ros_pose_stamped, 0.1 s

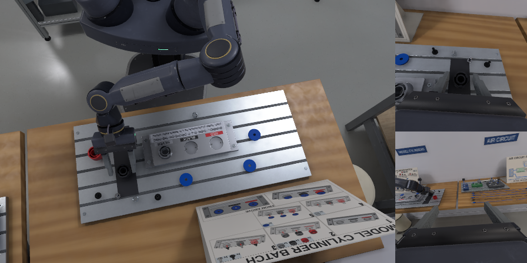R 237 -498 274, 91 30 -30, 31 -95 -2, 110. L 613 0 38, 67 18 -72, 25 -97 0, 56. Base. Camera 759 202 876, -32 1 -95, -10 99 4
right_pose: {position: {x: 0.2372, y: -0.4979, z: 0.2739}, orientation: {x: -0.796, y: -0.122, z: -0.585, w: 0.100}}
right_gripper: {position: 0.1100}
left_pose: {position: {x: 0.6128, y: 0.0004, z: 0.0379}, orientation: {x: -0.919, y: -0.117, z: -0.373, w: 0.049}}
left_gripper: {position: 0.0556}
base: {forward: 0.0000, left: 0.0000, turn_left: 0.000}

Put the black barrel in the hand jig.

right_pose: {position: {x: 0.2372, y: -0.4980, z: 0.2738}, orientation: {x: -0.796, y: -0.122, z: -0.585, w: 0.099}}
left_pose: {position: {x: 0.6127, y: 0.0005, z: 0.0300}, orientation: {x: -0.919, y: -0.117, z: -0.373, w: 0.048}}
left_gripper: {position: 0.0156}
